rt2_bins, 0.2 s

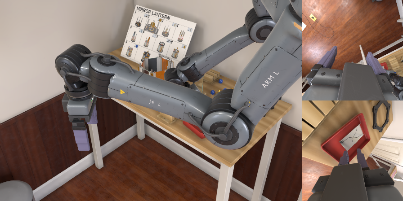R 153 -373 86, -55 -16 -82, -79 -23 57, 28. L 495 63 344, 0 0 -100, 0 -100 0, 94. Base. Camera 282 712 917, 6 -81 -58, -100 -5 -3

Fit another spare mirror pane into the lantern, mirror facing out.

0 128 120 140 131 117 81 179 128 128 128 128 128 128 0 128 128 128
